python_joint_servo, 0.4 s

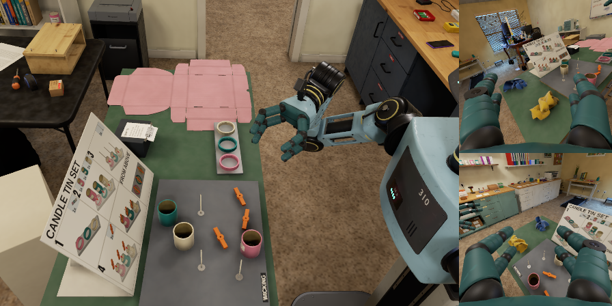R joints 37 29 -2 144 65 -87 105, 425 -97 390, 65 70 -29, 73 -69 -1, 65, tips 19 -41 131, 19 40 131, -19 40 131, -19 -40 131. L joints -9 11 55 144 -89 85 -137, 381 308 286, 82 -55 -16, -58 -78 -24, 112, tips 19 66 131, 19 -66 131, -19 -66 131, -19 66 131. Torso joints 712. Base. Camera 557 478 920, -5 -71 -70, -100 3 5
right.servo_j([0.649, 0.512, -0.033, 2.514, 1.133, -1.519, 1.836])
right.gripper.move(0.065)
right.move_thumb(0.019, -0.041, 0.131)
right.move_index(0.019, 0.040, 0.131)
right.move_middle(-0.019, 0.040, 0.131)
right.move_ring(-0.019, -0.040, 0.131)
left.servo_j([-0.162, 0.193, 0.961, 2.512, -1.545, 1.489, -2.383])
left.gripper.move(0.112)
left.move_thumb(0.019, 0.066, 0.131)
left.move_index(0.019, -0.066, 0.131)
left.move_middle(-0.019, -0.066, 0.131)
left.move_ring(-0.019, 0.066, 0.131)
torso.move(0.712)
base.move(0.000, 0.000, 0.000)

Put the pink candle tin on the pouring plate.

right.servo_j([0.536, 0.502, -0.068, 2.432, 1.179, -1.436, 1.641])
right.gripper.move(0.066)
right.move_index(0.019, 0.041, 0.131)
right.move_middle(-0.019, 0.041, 0.131)
right.move_ring(-0.019, -0.041, 0.131)
left.servo_j([-0.161, 0.194, 0.960, 2.512, -1.546, 1.488, -2.383])
